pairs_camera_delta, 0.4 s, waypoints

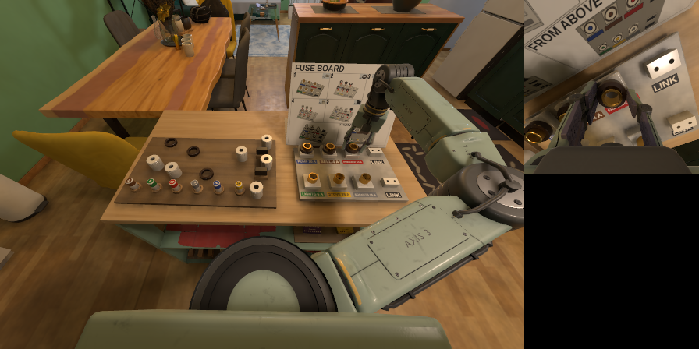R 349 -111 671, 0 60 80, 85 42 -31, 48. Base. Head 1 53. Camera 537, 0 -60 -80

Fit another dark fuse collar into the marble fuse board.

position x=+0 y=+3 z=+2 rotation rx=+0.0 ry=+0.2 rz=+0.0 grip=-7 | base forward=+0 left=+0 turn_left=+0.0 | head pan=+0.6 tilt=-0.5
